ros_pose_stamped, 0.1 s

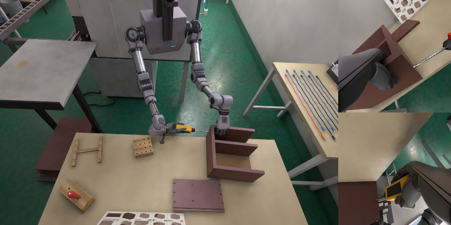R 619 -22 842, 36 93 3, -57 24 -79, 31, tips -6 24 120, 22 65 124, 5 75 125, -14 80 122, -32 67 109. L 695 183 868, 2 1 -100, -92 39 -1, 11, tips 9 -35 123, 22 -61 125, 5 -61 126, -12 -62 122, -31 -62 110. Base. Camera 1161 -343 1855, -57 21 -79, 30 95 3
right_pose: {position: {x: 0.6190, y: -0.0218, z: 0.8422}, orientation: {x: -0.607, y: 0.344, z: 0.108, w: 0.708}}
right_gripper: {position: 0.0311}
right_thumb: {thumb_x: -0.0065, thumb_y: 0.0236, thumb_z: 0.1202}
right_index: {index_x: 0.0221, index_y: 0.0648, index_z: 0.1236}
right_middle: {middle_x: 0.0050, middle_y: 0.0746, middle_z: 0.1246}
right_ring: {ring_x: -0.0137, ring_y: 0.0800, ring_z: 0.1219}
right_little: {little_x: -0.0323, little_y: 0.0671, little_z: 0.1090}
left_pose: {position: {x: 0.6947, y: 0.1830, z: 0.8684}, orientation: {x: -0.552, y: 0.834, z: -0.001, w: 0.012}}
left_gripper: {position: 0.0108}
left_thumb: {thumb_x: 0.0093, thumb_y: -0.0353, thumb_z: 0.1228}
left_index: {index_x: 0.0217, index_y: -0.0607, index_z: 0.1250}
left_middle: {middle_x: 0.0050, middle_y: -0.0614, middle_z: 0.1255}
left_ring: {ring_x: -0.0121, ring_y: -0.0620, ring_z: 0.1221}
left_little: {little_x: -0.0312, little_y: -0.0620, little_z: 0.1099}
base: {forward: 0.0000, left: 0.0000, turn_left: 0.000}

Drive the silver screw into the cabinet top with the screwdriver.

right_pose: {position: {x: 0.6194, y: -0.0120, z: 0.8456}, orientation: {x: -0.593, y: 0.350, z: 0.118, w: 0.715}}
right_gripper: {position: 0.0162}
right_thumb: {thumb_x: 0.0220, thumb_y: 0.0781, thumb_z: 0.0913}
right_index: {index_x: 0.0197, index_y: 0.0395, index_z: 0.1128}
right_middle: {middle_x: 0.0050, middle_y: 0.0531, middle_z: 0.1182}
right_ring: {ring_x: -0.0126, ring_y: 0.0698, ring_z: 0.1207}
right_little: {little_x: -0.0325, little_y: 0.0669, little_z: 0.1090}
left_pose: {position: {x: 0.6862, y: 0.1753, z: 0.8568}, orientation: {x: -0.551, y: 0.835, z: -0.001, w: 0.000}}
left_gripper: {position: 0.0000}
left_thumb: {thumb_x: 0.0247, thumb_y: -0.0865, thumb_z: 0.0855}
left_index: {index_x: 0.0196, index_y: -0.0303, index_z: 0.1089}
left_middle: {middle_x: 0.0050, middle_y: -0.0425, middle_z: 0.1169}
left_ring: {ring_x: -0.0110, ring_y: -0.0523, ring_z: 0.1186}
left_little: {little_x: -0.0309, little_y: -0.0557, little_z: 0.1086}
